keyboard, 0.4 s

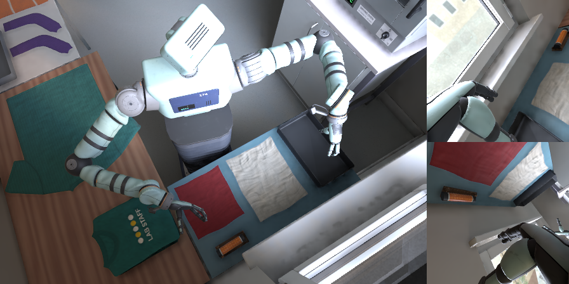R -103 973 22, 48 1 -88, 79 43 44, 81, tips 13 -10 103, 18 89 104, 3 90 105. L 411 936 327, 0 100 0, -23 0 97, 81, tips 13 10 103, 18 -89 104, 3 -89 105. Base. Camera 1258, -3 94 34, 100 3 0

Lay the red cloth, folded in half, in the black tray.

R> d1 f121 w88 i46 e12 j6
